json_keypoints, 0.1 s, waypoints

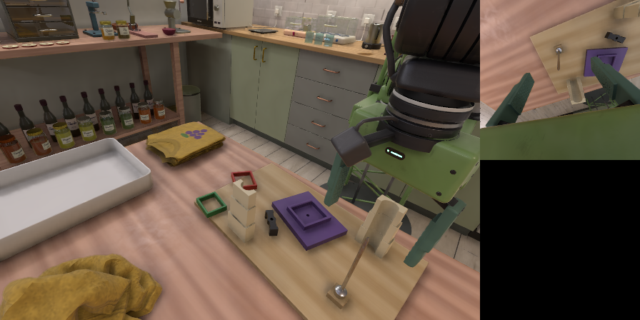R 848 160 200, -1 0 -100, -16 -99 1, 104. Base. Camera 1131 190 437, -61 -57 -56, -71 71 5
{"arm": {"points": [848.5, 160.1, 319.8, 857.8, 220.8, 199.5, 837.5, 98.4, 200.2]}, "base": [0.0, 0.0, 0.000]}

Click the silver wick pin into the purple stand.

{"arm": {"points": [850.7, 173.7, 317.6, 860.5, 235.1, 197.7, 839.7, 112.9, 197.5]}, "base": [0.0, -0.5, 0.000]}
